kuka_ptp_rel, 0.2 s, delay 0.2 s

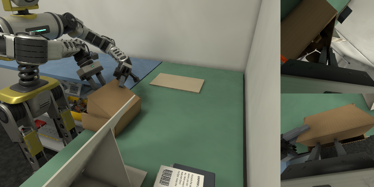R joints 90 3 -103 113 52 -91 -66, 383 54 120, 57 1 -83, 1 -100 0, 44. L joints 21 57 -42 109 123 -28 -135, 444 112 122, 40 -89 -23, 50 0 87, 7. Torso joints 456. Base. Camera 920 -622 511, -41 80 -44, 89 46 0

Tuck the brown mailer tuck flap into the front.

R: PTP_REL {A1 -0.77, A2 -0.34, A3 -0.84, A4 -0.07, A5 -0.93, A6 0.13, A7 0.70}
L: PTP_REL {A1 -3.42, A2 -2.37, A3 3.07, A4 -1.06, A5 0.93, A6 -1.39, A7 -6.88}
L: GRIP(0.0)
